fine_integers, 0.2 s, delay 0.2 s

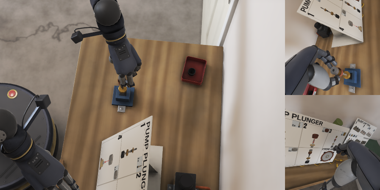R 622 -8 312, 0 0 -100, 100 0 0, 96, tips 15 -12 123, 21 106 124, 4 106 125, -13 107 122, -28 104 102. L 511 343 148, -1 1 -100, -92 39 1, 25, tips 15 -27 124, 24 -67 125, 6 -67 125, -10 -40 62, -22 -39 57. Base. Camera 927 -73 1360, -25 31 -92, 77 64 1
62196,-783,31161,-22215,-22211,15,9600,1495,-1205,12306,2111,10564,12424,395,10632,12532,-1254,10668,12163,-2815,10436,10223,51141,34293,14763,17358,-26174,-125,2527,1495,-2671,12410,2371,-6665,12513,583,-6730,12538,-1029,-4006,6237,-2158,-3933,5699,0,0,0

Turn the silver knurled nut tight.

62235,-817,31130,-22216,-22206,3,9600,1492,-1200,12307,2112,10562,12425,393,10631,12533,-1256,10666,12164,-2816,10434,10224,51108,34196,14737,25418,-18359,-94,2048,1495,-2884,12411,2371,-6465,12513,583,-6530,12538,-1025,-4000,6605,-2158,-3933,5999,1,-2,-1
